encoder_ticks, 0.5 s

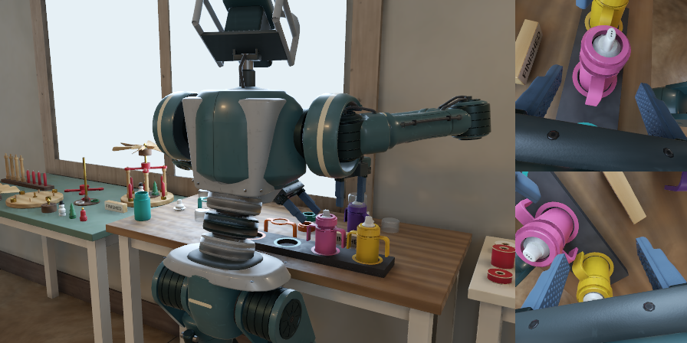R joints 98 47 -100 131 -89 83 -165, 329 -149 157, 0 0 -100, 93 -37 0, 75. L joints 61 38 -90 136 -127 45 10, 257 -56 120, 1 -76 -65, -100 0 -1, 82. Torso joints 396. Base. Camera -850 -575 483, 83 52 -19, 53 -85 0
3168,2586,906,3540,1039,2991,167,75,2740,2476,1021,3591,598,2555,2165,82,396,0,0,2048

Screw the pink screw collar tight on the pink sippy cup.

3184,2507,942,3636,1073,3000,165,78,2760,2608,791,3515,741,2022,1846,82,396,0,0,2048
